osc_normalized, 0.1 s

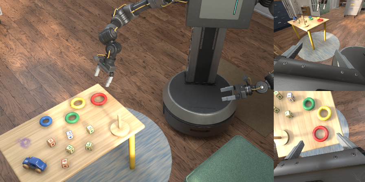R 341 -651 616, 31 -34 -89, -74 -67 0, 110. L 384 65 591, 1 -95 -33, -95 9 -31, 110. Camera 1736 -315 1896, -71 -6 -70, -9 100 0

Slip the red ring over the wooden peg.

[0.002, -0.001, -0.057, 0.000, 0.000, 0.000, -1.00, -0.001, 0.001, -0.053, 0.000, 0.000, 0.000, -1.00]
